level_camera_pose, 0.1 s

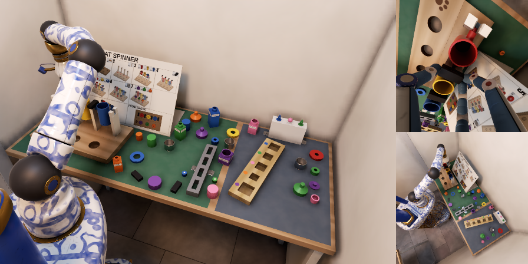R -456 673 989, 11 99 1, 35 -5 93, 32, tips 0 -53 147, 8 6 147, -8 6 147. Base. Camera 838, 3 66 75, 100 -5 0
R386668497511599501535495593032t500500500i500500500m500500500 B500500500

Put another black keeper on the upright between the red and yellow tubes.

R386669497501600502536498593018t500510499i498494498m503494497
